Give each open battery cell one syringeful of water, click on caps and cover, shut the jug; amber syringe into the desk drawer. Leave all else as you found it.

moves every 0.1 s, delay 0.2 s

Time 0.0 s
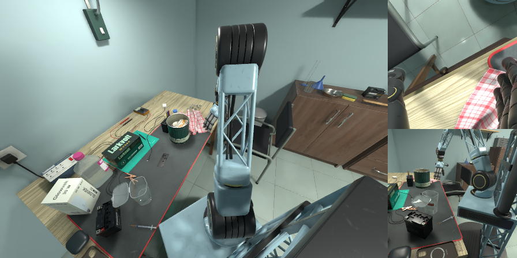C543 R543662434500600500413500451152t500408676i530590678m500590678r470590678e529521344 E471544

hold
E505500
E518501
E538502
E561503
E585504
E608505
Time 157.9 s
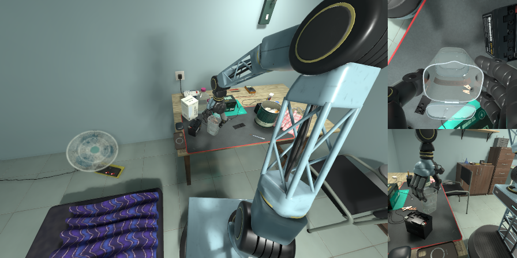C548 R535652404500600501421499561080t500448676i530544678m500551678r470544678e565515313 E502548

R512500500500470500500
R512502500500470500500
R511502500500469499500
R511502500500469499500
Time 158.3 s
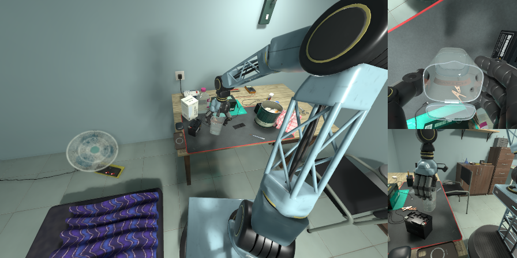C548 R540652404499600501403499522080t500448676i530544678m500551678r470544678e571516313 E502548

R511502500500470500500e509502501
R512502500500470500500e506501500
R511502500500470500500e500500500
R511503500500471500500e502501501
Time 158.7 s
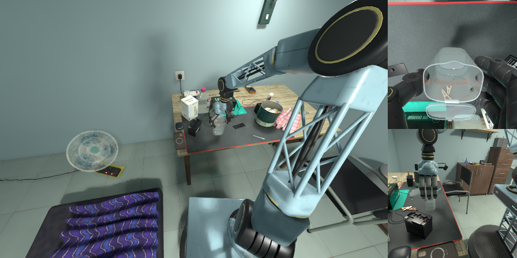C548 R545653404499600501402500479080t500448676i530544678m500551678r470544678e575517314 E502548

R510504500500473500500e502501501
R508505500500480499500
R505506500500487499500
R502503500500494500500
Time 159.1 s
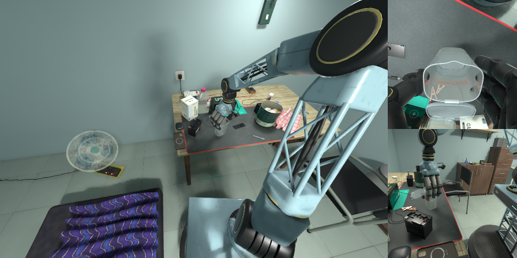C548 R549655404500600500417500445080t500448676i530544678m500551678r470544678e576517314 E502548

R502501500500498500500
hold
hold
R500499500500500500500
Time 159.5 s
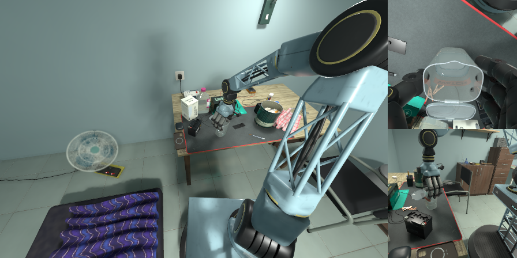C548 R550656404500600500420500440080t500448676i530544678m500551678r470544678e577518315 E502548

R500501500
R500504500
R500505500
R500499500
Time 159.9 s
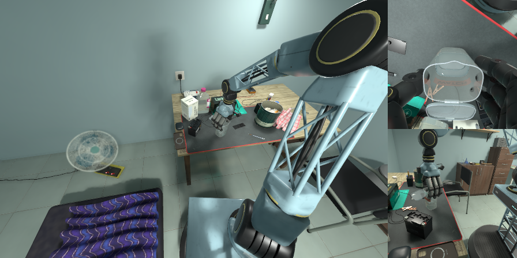C548 R550657404500600500420500440080t500448676i530544678m500551678r470544677e577518315 E502548

hold
hold
hold
hold
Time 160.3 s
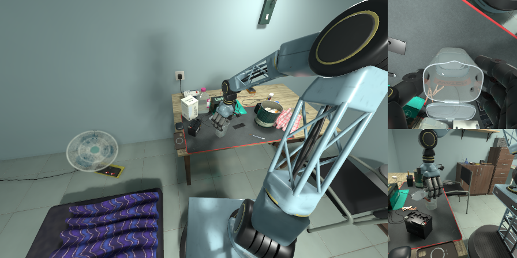C548 R550657404500600500420500440080t500448676i530544678m500551678r470544678e577518315 E502548

hold
Rm500490499
R500500500t500505500i500498500m500495500r500499500
Rt500499500i500501500m500500501r500501500
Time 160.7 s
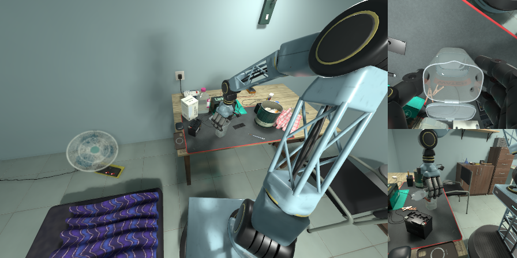C548 R550657404500600500420500440080t500448676i530544678m500551678r470544678e577518315 E502548

Rm500501500
Ri500501500m500501500r500501500
Rt500499500i500501500r500501500
Rt500499500i500502500m500502500r500502500
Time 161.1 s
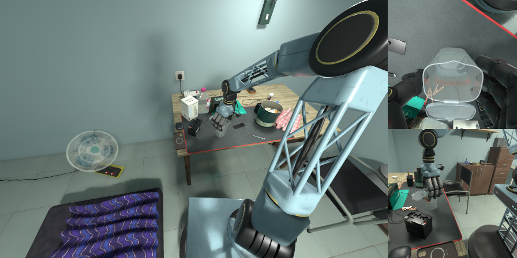C548 R550657404500600500420500440083t500447676i530545678m500553679r470545678e577518315 E502548

Rt500495500i500506500m500505500r500506500
Rt500491500i500512500m500508499r500513500
Rt500488500i500514500m500510499r500515500
Rt500489500i500513500m500511499r500514500
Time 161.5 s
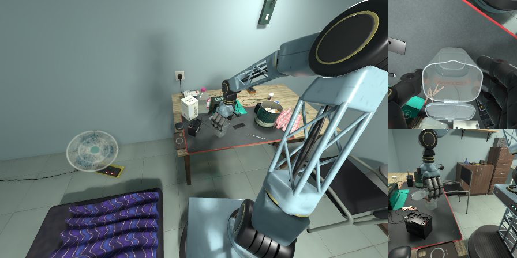C548 R550657404500600500420500440092t500442676i530552678m500557679r470551678e577518315 E502548

Rt500494500m500507500
Rt500498500m500502500
Rm500499500
Rm500498500
